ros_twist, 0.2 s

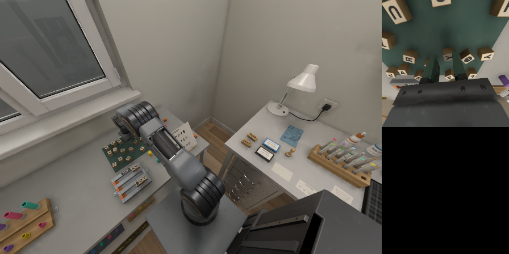R 614 45 51, 0 0 -100, 19 -98 0, 30. Base. Camera -3 113 742, 48 -45 -75, -69 -73 0

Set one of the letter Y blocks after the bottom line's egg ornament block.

twist: {linear: {x: 0.039, y: -0.021, z: -0.009}, angular: {x: 0.04, y: 0.00, z: 0.29}}
gripper: {position: 0.030}
cmd_vel: {linear: {x: 0.000, y: 0.000}, angular: {z: 0.00}}
